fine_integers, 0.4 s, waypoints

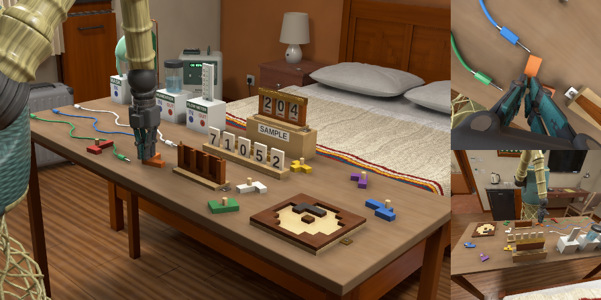R 556 46 38, 1 0 -100, 49 -87 1, 8. Camera -189 -1414 665, 54 76 -36, 82 -57 1
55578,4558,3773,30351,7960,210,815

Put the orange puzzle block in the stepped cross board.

55638,3776,12027,30296,8220,67,0
